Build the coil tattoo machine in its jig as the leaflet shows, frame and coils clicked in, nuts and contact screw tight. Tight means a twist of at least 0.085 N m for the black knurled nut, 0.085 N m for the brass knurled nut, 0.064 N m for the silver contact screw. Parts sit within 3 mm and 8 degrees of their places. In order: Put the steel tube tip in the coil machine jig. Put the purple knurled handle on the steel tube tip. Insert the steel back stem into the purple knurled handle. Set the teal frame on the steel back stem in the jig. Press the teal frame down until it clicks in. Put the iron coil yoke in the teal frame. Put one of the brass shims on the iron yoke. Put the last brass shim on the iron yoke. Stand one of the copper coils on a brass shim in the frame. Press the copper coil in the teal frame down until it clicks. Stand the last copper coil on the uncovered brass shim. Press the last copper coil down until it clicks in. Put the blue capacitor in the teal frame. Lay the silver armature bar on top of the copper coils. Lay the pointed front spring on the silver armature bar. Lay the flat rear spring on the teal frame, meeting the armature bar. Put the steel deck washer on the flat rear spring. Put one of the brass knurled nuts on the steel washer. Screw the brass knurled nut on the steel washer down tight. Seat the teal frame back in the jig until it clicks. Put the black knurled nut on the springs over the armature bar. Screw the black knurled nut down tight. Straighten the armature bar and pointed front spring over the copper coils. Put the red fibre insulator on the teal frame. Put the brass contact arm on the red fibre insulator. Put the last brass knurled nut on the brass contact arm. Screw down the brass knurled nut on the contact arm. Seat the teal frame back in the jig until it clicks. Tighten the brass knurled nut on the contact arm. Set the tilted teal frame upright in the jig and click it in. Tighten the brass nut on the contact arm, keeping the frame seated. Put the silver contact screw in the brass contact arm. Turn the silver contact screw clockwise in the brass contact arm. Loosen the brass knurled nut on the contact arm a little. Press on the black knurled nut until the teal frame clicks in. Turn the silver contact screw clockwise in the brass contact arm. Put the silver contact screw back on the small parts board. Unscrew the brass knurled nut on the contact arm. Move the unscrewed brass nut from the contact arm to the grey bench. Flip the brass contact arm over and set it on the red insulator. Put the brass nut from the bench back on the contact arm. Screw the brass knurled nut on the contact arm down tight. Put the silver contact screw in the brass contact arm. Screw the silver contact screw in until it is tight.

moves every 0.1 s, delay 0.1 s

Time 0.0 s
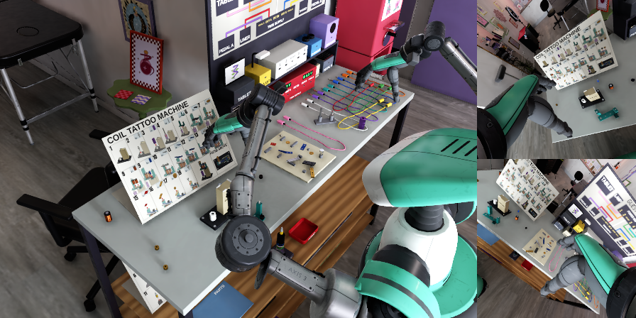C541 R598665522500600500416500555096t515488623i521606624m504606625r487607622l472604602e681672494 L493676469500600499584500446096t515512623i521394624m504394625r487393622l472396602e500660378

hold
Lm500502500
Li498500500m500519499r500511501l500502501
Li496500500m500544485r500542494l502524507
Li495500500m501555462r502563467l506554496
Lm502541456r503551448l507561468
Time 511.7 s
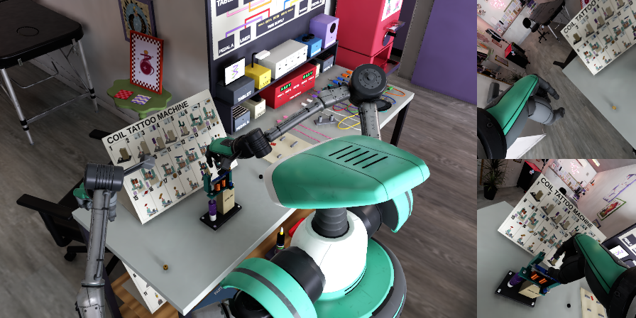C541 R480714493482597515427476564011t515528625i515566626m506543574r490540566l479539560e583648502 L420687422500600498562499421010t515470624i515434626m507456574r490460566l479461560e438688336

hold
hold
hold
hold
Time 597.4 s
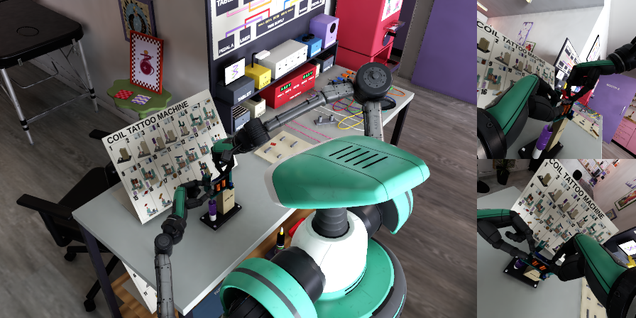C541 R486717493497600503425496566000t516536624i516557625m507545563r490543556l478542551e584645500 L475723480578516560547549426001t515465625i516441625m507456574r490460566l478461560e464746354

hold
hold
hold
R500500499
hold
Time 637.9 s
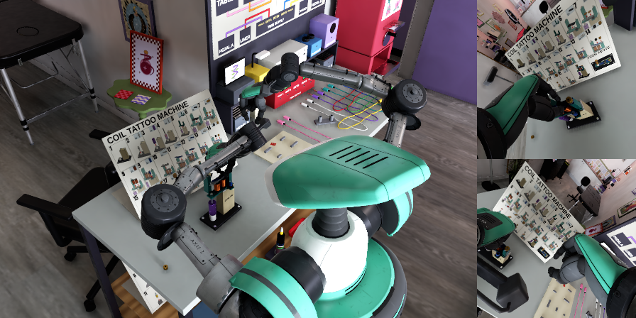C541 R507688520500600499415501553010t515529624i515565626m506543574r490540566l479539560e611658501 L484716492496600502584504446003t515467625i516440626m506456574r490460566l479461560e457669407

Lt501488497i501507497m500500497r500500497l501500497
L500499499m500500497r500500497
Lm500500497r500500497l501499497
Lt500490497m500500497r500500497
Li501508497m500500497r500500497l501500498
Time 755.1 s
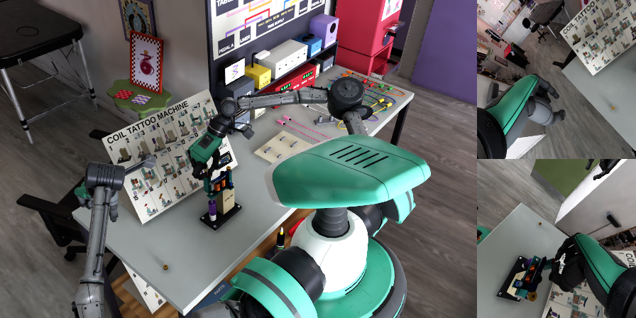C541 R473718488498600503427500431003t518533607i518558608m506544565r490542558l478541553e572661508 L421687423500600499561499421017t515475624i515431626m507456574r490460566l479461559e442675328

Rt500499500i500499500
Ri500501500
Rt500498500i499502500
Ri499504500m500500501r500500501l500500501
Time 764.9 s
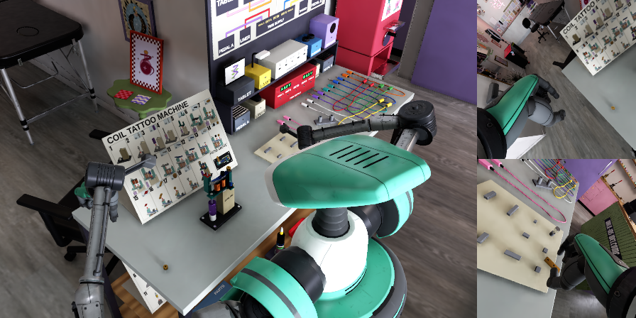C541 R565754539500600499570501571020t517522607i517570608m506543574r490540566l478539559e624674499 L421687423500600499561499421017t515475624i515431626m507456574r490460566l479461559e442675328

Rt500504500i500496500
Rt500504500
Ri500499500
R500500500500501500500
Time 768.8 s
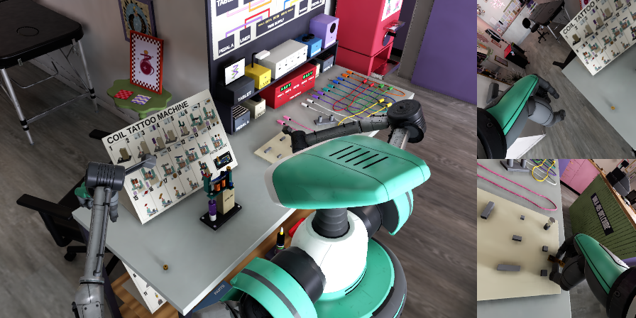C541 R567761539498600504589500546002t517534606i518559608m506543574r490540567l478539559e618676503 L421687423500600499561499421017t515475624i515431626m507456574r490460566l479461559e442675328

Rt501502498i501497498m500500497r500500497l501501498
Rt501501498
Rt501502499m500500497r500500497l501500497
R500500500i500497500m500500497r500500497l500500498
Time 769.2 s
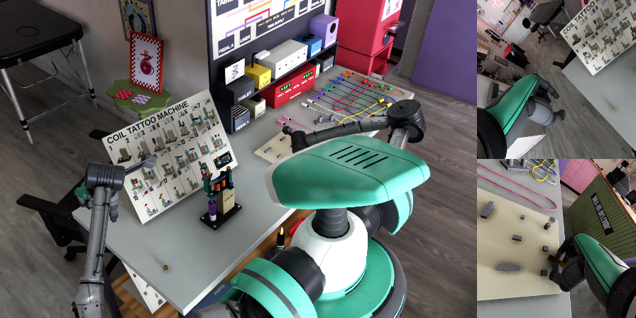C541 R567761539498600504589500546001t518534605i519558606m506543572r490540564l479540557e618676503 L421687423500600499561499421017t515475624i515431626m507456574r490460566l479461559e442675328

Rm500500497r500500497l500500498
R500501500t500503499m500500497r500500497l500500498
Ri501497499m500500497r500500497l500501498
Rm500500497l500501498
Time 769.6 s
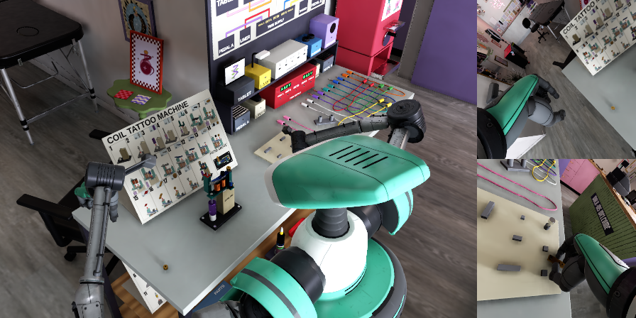C541 R567761539498600504589500546001t518534606i518558607m507544568r490540560l479540555e618676503 L421687423500600499561499421017t515475624i515431626m507456574r490460566l479461559e442675328

Rr500501498l500501498
Ri500497499m500501498
R500500500
R500498500r500501499
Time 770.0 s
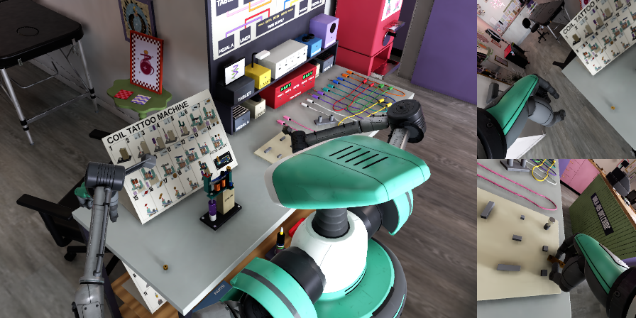C541 R566761539498600504589500546002t518534606i519558607m507544565r490541558l478541552e618676503 L421687423500600499561499421017t515475624i515431626m507456574r490460566l479461559e442675328

R500496500
R499493502
R497492504
R494492506
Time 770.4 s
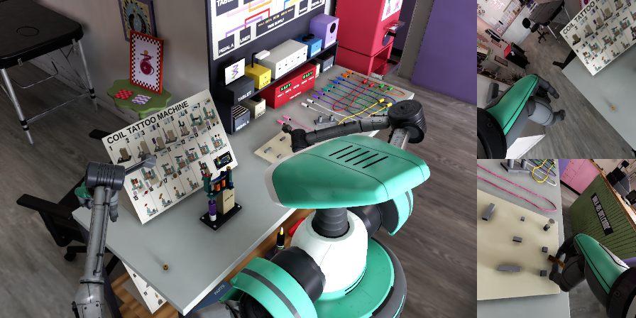C541 R566760539497600504589501546002t518534606i518558607m507544565r490541557l478541552e618676503 L421687423500600499561499421017t515475624i515431626m507456574r490460566l479461559e442675328

R494494505
hold
hold
hold
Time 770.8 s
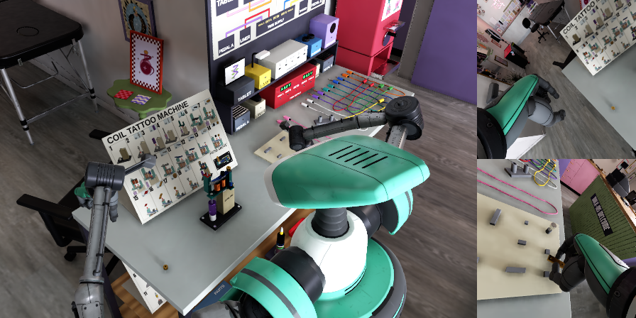C541 R564758541498600503589500546002t518534606i518558607m507544565r490541557l478541552e616674504 L421687423500600499561499421017t515475624i515431626m507456574r490460566l479461559e442675328

R497498500500496500500
R493497499500491500500
R489496499500486500500
R486496498500483501500
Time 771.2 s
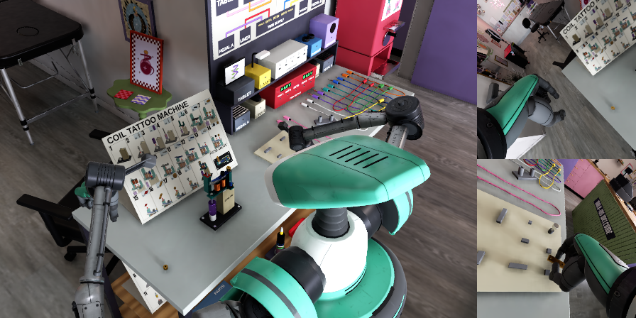C541 R562757540497600503583501555002t518534606i518558607m507545565r490541557l478541552e616673503 L421687423500600499561499421017t515475624i515431626m507456574r490460566l479461559e442675328

R482496497501481501500
R480496496501481500500
R484497497500480500500
R488499498500480500500
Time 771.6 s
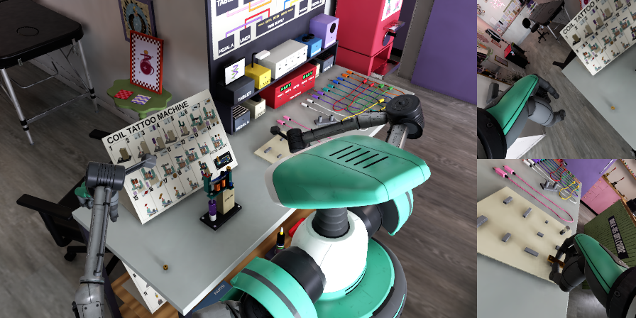C541 R555756539496600503569500573002t518534606i518558608m507544565r490541557l478541552e616672503 L421687423500600499561499421017t515475624i515431626m507456574r490460566l479461559e442675328

R490500499500480500500
R490500499500481500500
R488500498500481501500
R486501498500480501500e505504497
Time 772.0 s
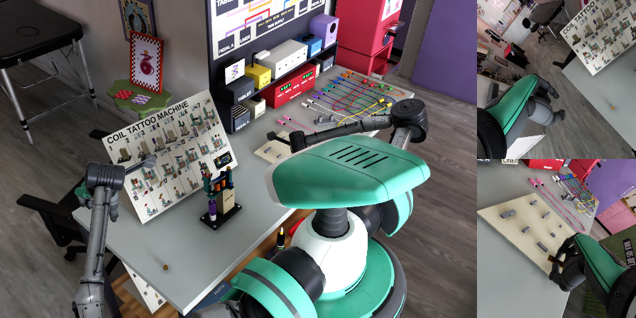C541 R551756539496600501546501589002t518534606i518558608m507544565r490541557l478541552e619674502 L421687423500600499561499421017t515475624i515431626m507456574r490460566l479461559e442675328

R486500498500480500500e505499497
R486500498501480500500e504497497
R486500498501481500500e503498498
R486500498500481500500e502495498
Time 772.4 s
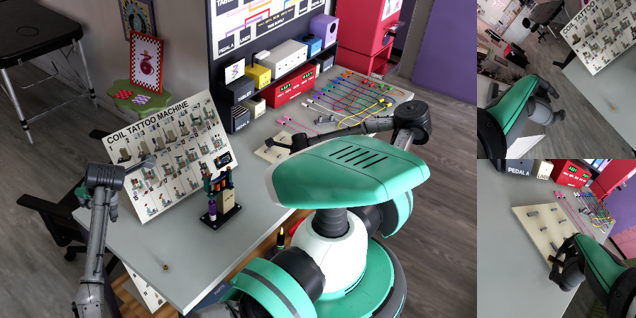C541 R545756538495600500519501598002t518534606i518558608m507544565r490541557l478541552e621675501 L421687423500600498562499421017t515475624i515431626m507456574r490460566l479461559e442676328

R487500498500481500500e501491498
R487501497500480501500
R487499498500480501500
R487500498500480500500
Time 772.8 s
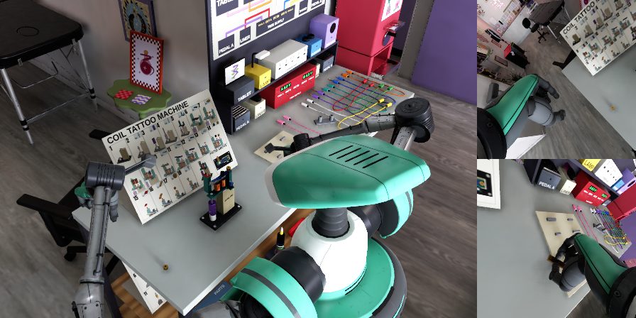C541 R540756537495600499492501600002t518534606i518558608m507544565r490541557l478541552e622673500 L421687423500600499561499421017t515475624i515431626m507456574r490460566l479461559e442675328

R487500497500481500500
R486500497500481501500i501496498r499501500
R486499497500480501500e498493499
R485499496500480500500e495493501
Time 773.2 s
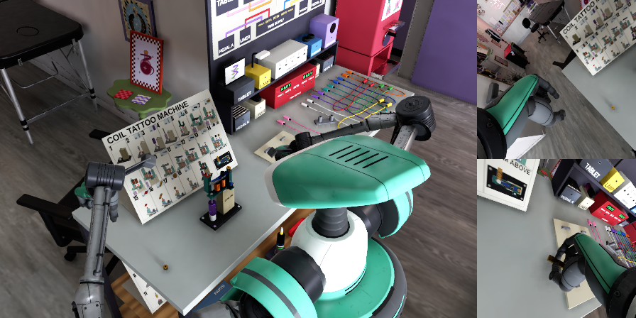C541 R535756536495600497465501594002t518534606i519558607m507545565r490542557l478541552e622671499 L421687423500600499561499421017t515475624i515431626m507456574r490460566l479461559e442675328

R484499495500480500500e494494502
R484499495500480500500
R485499495500480501500
R485499495500481501500
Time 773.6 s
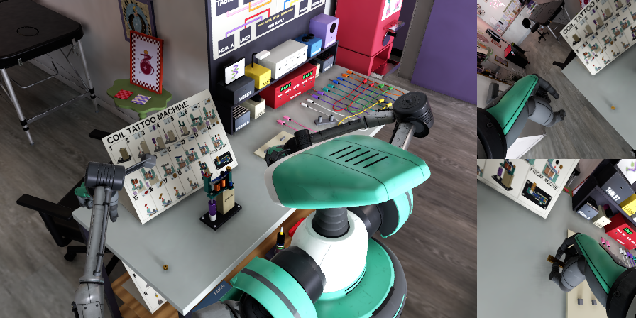C541 R528756534497600496440501580002t518534606i519558607m507545565r490542558l478541552e620668500 L421687423500600499561499421017t515475624i515431626m507456574r490460566l479461559e442675328

R486499495500481500500
R486499495500480500500e482481503
R486499495500480501500
R486499494500480501500
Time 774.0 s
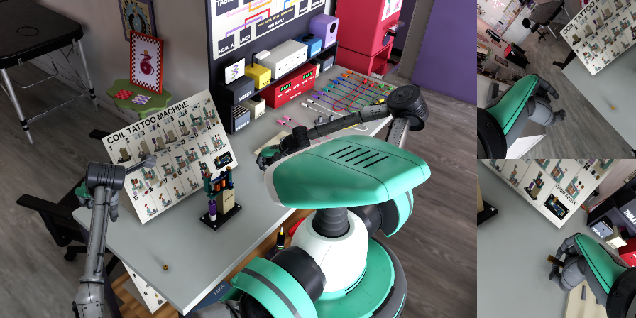C541 R523756532498600496421501561002t518534606i519557607m507545565r490542558l478541552e615663501 L421687423500600499561499421017t515475624i515431626m507456574r490460566l479461559e442675328

R487499494500481500500
R488499496500484500500
R492499497500490500500e490497502
R497499499499496501500e498501501
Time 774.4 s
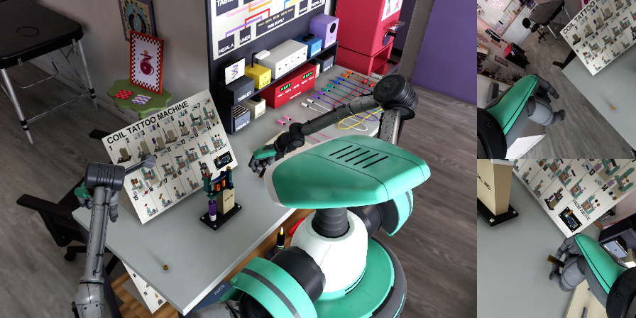C541 R518756530498600495409500541002t518534606i519557607m507545565r490542558l478541552e605655502 L421687423500600499562499421017t515475624i515431626m507456574r490460566l479461559e442675328

hold
hold
hold
R496492497500496500500
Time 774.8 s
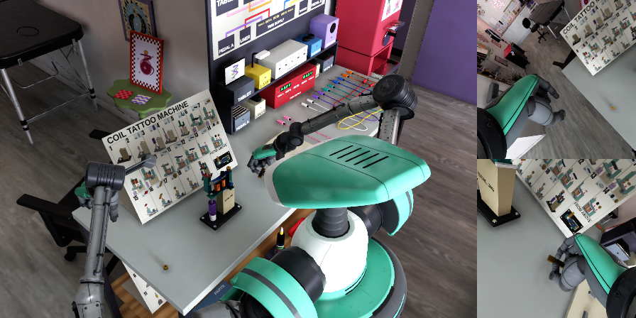C541 R517755530498600495408500539002t518534606i519557607m507545565r490542558l478541552e604656502 L421687423500600499561499421017t515475624i515431626m507456574r490460566l479461559e442675328

R492483494500491500500
R487473491500486500500
R485468489500483500500
R483465488500481500500
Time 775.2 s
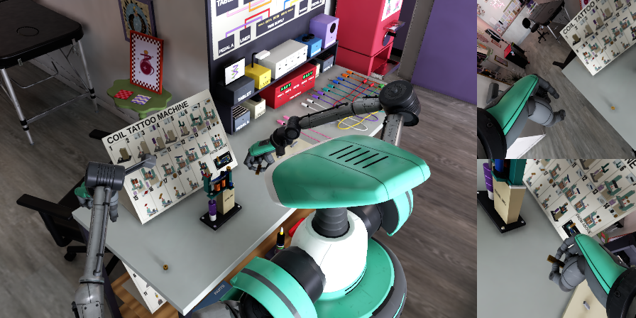C541 R513746527499600495403500523002t518534606i519557607m507545565r490542558l478541552e610662503 L421687423500600499561499421017t515475624i515431626m507456574r490460566l479461559e442675328

R482463487500480500500
R481463487499480500500
R481464486499480500500
R480466485500480500500
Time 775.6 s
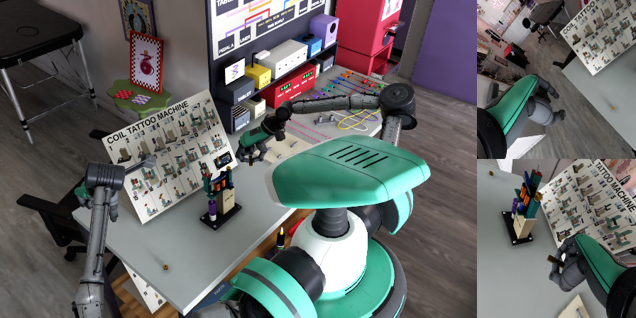C541 R506734523500600494400500499002t518534606i519557607m507545565r490542558l478541552e609664504 L421687423500600499561499421017t515475624i515431626m507456574r490460566l479461559e442675328

R479467483500481500500
R477469479500481500500
R475471477500480500500
R474473475500480500500
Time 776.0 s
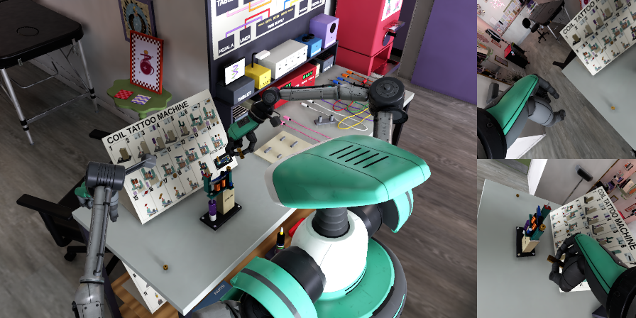C541 R498721516502600495404501473002t518534606i519557607m507545565r490542558l478541552e600660505 L421687423500600498561499421017t515475624i515431626m507456574r490460566l479461559e442675328

R474474475499480500500
R476476476499481500500
R477478477500481500500e468498501
R476483473500483501500e470499500
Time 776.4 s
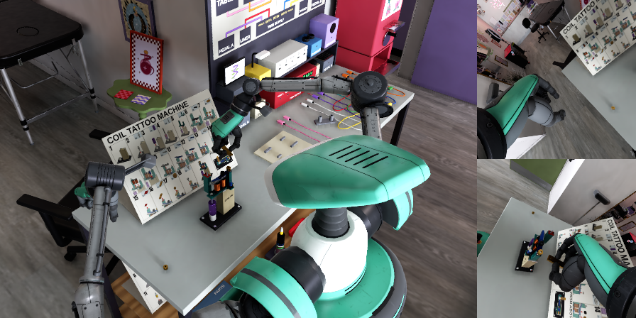C541 R487711506503600496415501447002t518534606i519557607m507545565r490542558l478541552e587655506 L421687423500600498561499421017t515475624i515431626m507456574r490460566l479461559e442675328

R476489466499485502500e472504501
R476497460498488502500e476506501
R479506459498491503500
R485513469498494502500
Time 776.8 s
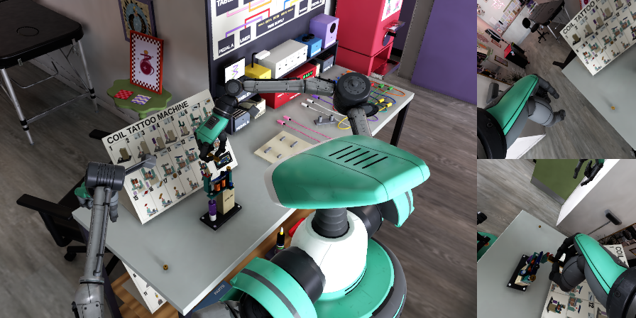C541 R477707492502600495427499431002t518534606i519557607m507545565r490542558l478541552e576656506 L421687423500600498561499421017t515475624i515431626m507456574r490460566l479461559e442676328

R493518483
R498513495499499501500
R500506499t499503500
hold
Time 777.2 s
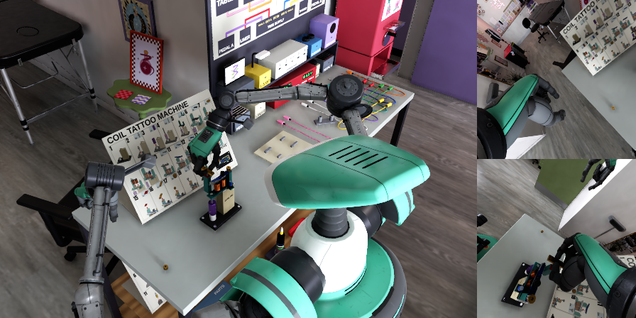C541 R474713486501600494430496428002t518534606i519557607m507545565r490542558l478541552e571658506 L421687423500600499561499421017t515475624i515431626m507456574r490460566l479461559e442675328

hold
hold
R501500502499501499500
R502501503498502499500
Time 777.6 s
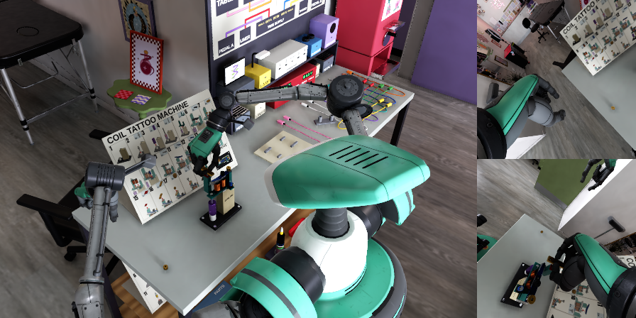C541 R474713486501600494430496428002t517534607i519557607m507545565r490542558l478541552e571659507 L421687423500600499561499421017t515475624i515431626m507456574r490460566l479461559e442675328

R502502503498502499500
R501503502
Rt501504498
hold
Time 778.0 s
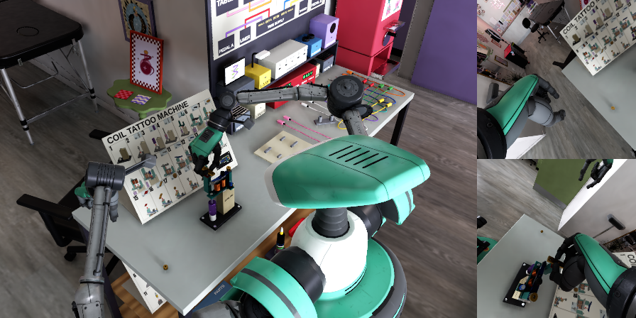C541 R475714487502600491429495430002t517534607i519557607m507545565r490542558l478541552e572659507 L421687423500600499561499421017t515475624i515431626m507456574r490460566l479461559e442675328

hold
hold
hold
R500501500499500500500
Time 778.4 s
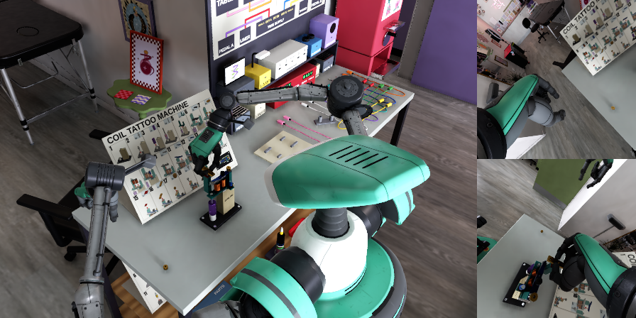C541 R475714487502600492429495430002t517534607i519557607m507545565r490542558l478541552e572659507 L421687423500600499561499421017t515475624i515431626m507456574r490460566l479461559e442675328

hold
R500502500499500500500
hold
R501501500499501500500
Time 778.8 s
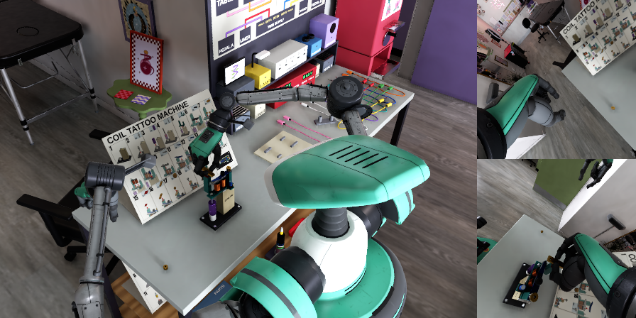C541 R475715487502600490429494430002t517534607i519557607m507545565r490542558l478541552e572660507 L421687423500600499561499421017t515475624i515431626m507456574r490460566l479461559e442675328

R501501500
R501502500499500500500
hold
R500500500499500500500
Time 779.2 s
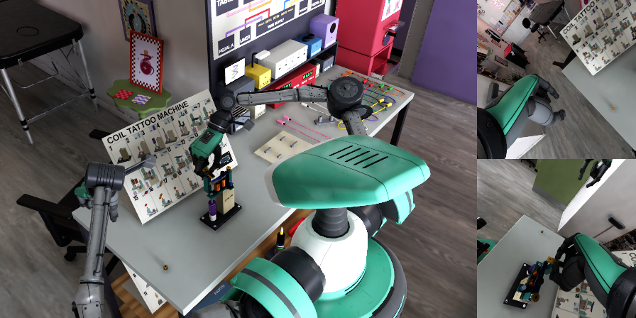C541 R475715487502599489428494430001t517534607i519557607m507545565r490542558l478541552e572660507 L421687423500600499561499421017t515475624i515431626m507456574r490460566l479461559e442675328

hold
hold
R500499500499500498500
R499499500498499495500
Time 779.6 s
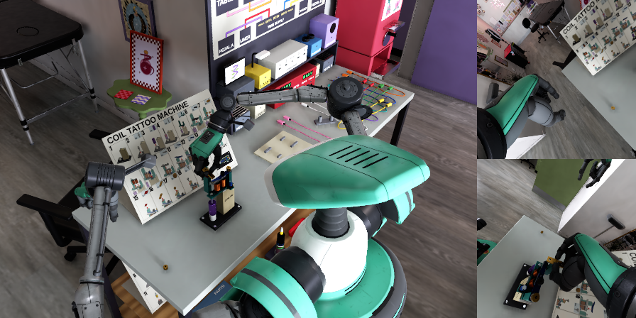C541 R475715487502599488428493431001t517534607i519557607m507545565r490542558l478541552e572661508 L421687423500600499561499421017t515475624i515431626m507456574r490460566l479461559e442675328

R499499500497499493500
R499500500497499492500
R499500500497499491500
R500500500497499491500
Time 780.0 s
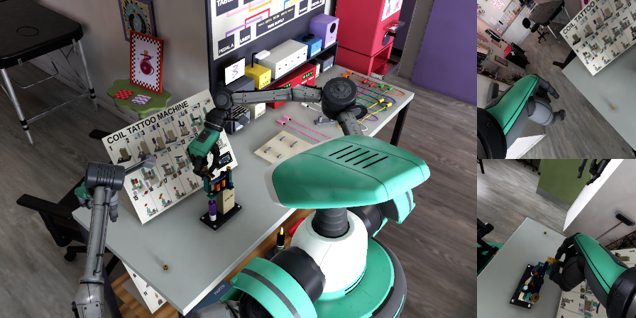C541 R475715487512598484429497430001t517534607i519557607m507545565r490542558l478541552e568661507 L421687423500600499561499421017t515475624i515431626m507456574r490460566l479461559e442675328

R500499500497499491500
R500499499497499492500
R499500499497498492500e486513500
R499500500497499493500e488522504
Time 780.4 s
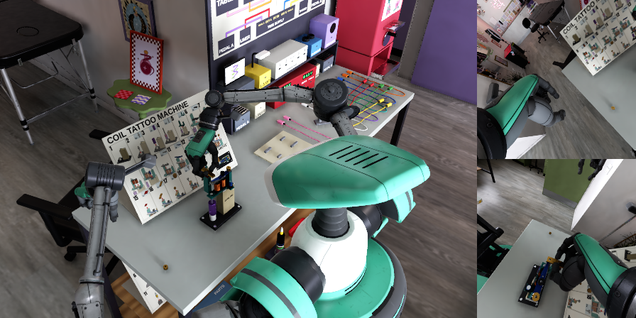C541 R475715486523595481430503429001t517534607i519557607m507545565r490542558l478541552e561661505 L421687423500600499561499421017t515475624i515431626m507456574r490460566l479461559e442675328

R500500500498500495500e493519504
R502499500499500497500
hold
hold
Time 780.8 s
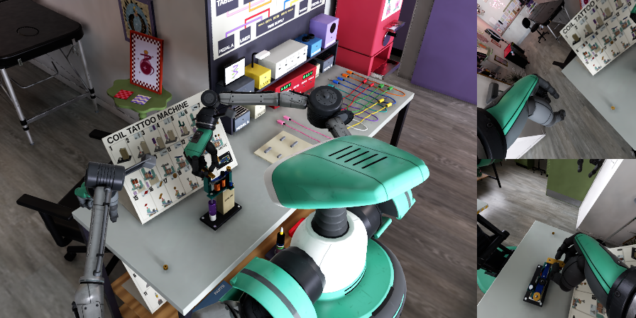C541 R476715486530593478430505428001t517534607i519557607m507545565r490542558l478541552e558667506 L421687423500600498561498421017t515475624i515431626m507456574r490460566l479461559e442676328

hold
hold
hold
R500501500
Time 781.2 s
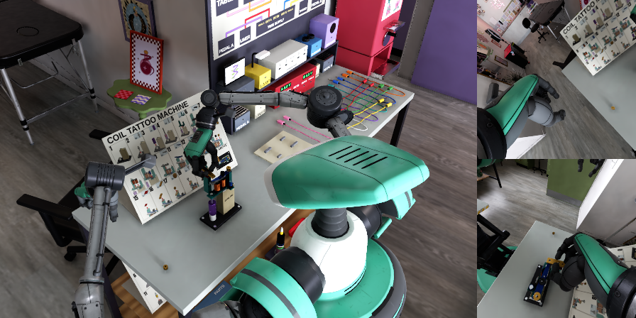C541 R476715486530593478431505428001t517534607i519557607m507545565r490542558l478541552e558667506 L421687423500600499561499421017t515475624i515431626m507456574r490460566l479461559e442676328

R500502500
hold
R501501499
R501501499
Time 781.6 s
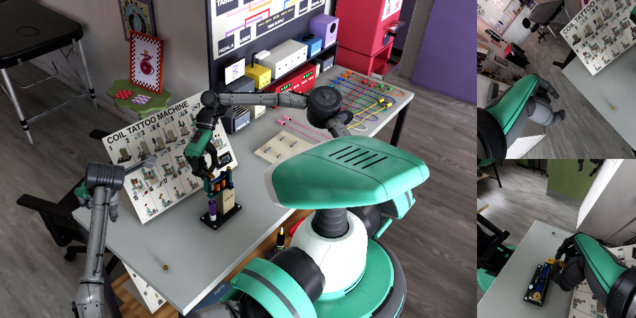C541 R475715486530593478431505428001t517534607i519557607m507545565r490542558l478541552e558667506 L421687423500600499561499421017t515475624i515431626m507456574r490460566l479461559e442676328

hold
Rt501505498i500497499
hold
Rt501503498i500498499
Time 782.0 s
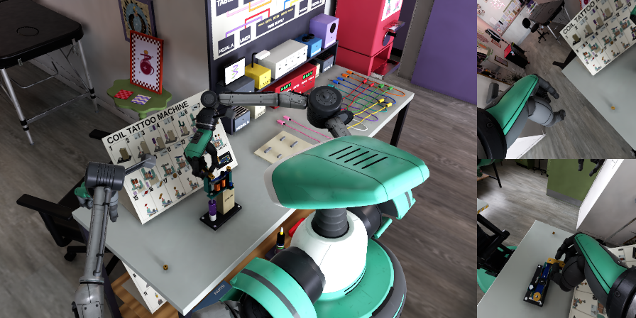C541 R476716486530593478431505428001t517534607i519557607m507545565r490542558l478541552e558667506 L421687423500600499561499421017t515475624i515431626m507456574r490460566l479461559e442676328

Rt500501500i500499500
Rt500499500i501500500
Rt500498500i500501500
R500500500t500497500i500502500
